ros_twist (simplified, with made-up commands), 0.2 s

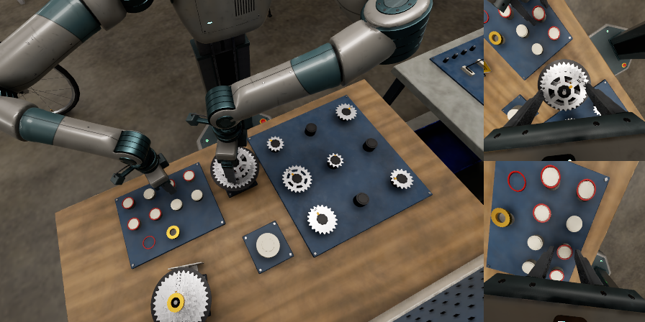R 426 -364 29, 0 0 -100, -97 -26 0, 53. L 477 -133 134, 0 -1 -100, -91 42 -1, 107. Base. Camera 796 -178 799, -42 9 -90, 33 94 -6

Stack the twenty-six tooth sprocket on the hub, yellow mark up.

right_twist: {linear: {x: -0.007, y: -0.001, z: 0.000}, angular: {x: 0.00, y: 0.00, z: 0.00}}
right_gripper: {position: 0.053}
left_twist: {linear: {x: 0.001, y: 0.003, z: -0.051}, angular: {x: 0.00, y: 0.00, z: 0.00}}
left_gripper: {position: 0.096}
cmd_vel: {linear: {x: 0.000, y: 0.000}, angular: {z: 0.00}}
